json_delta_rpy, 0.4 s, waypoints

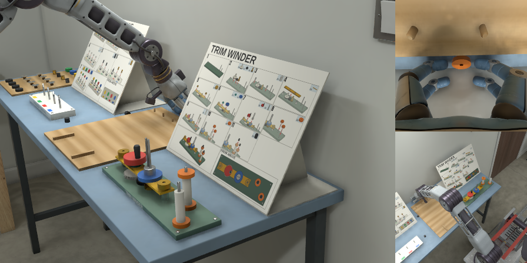R 324 -781 830, 1 -53 -85, 100 1 0, 43, tips 18 -29 131, 18 30 130, -18 30 130, -18 -30 130. Base. Camera -1006 -36 1335, 81 -47 -35, -51 -86 -4

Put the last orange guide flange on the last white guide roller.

{"arm": {"position": {"x": 0.0, "y": -1.3, "z": -1.0}, "rotation": {"roll": 0.1, "pitch": 0.0, "yaw": 0.0}, "grip": 0.24, "thumb": {"thumb_x": 0.0, "thumb_y": 5.3, "thumb_z": 0.0}, "index": {"index_x": 0.0, "index_y": -8.3, "index_z": -0.1}, "middle": {"middle_x": 0.0, "middle_y": -8.5, "middle_z": -0.1}, "ring": {"ring_x": 0.0, "ring_y": 5.9, "ring_z": 0.3}}, "base": {"forward": 0.0, "left": 0.1, "turn_left": 0.0}}
